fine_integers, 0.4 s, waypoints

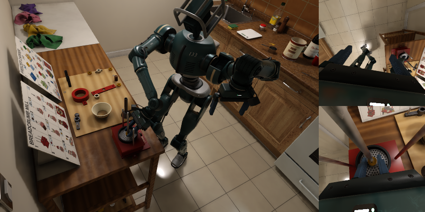R 602 60 103, 66 -24 -71, -34 -94 0, 30. L 438 432 433, 0 1 -100, 72 -69 0, 110. Base. Camera 1060 567 989, -57 -42 -71, -67 74 10
60247,5971,10261,27501,-4771,11271,2985,43778,43192,43282,-28844,-12332,-46,11000,0,0,0

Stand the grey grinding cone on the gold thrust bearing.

60113,6120,10461,27420,-4897,11314,3561,43792,43232,43260,-28929,-12328,15,11000,-59,-20,-6
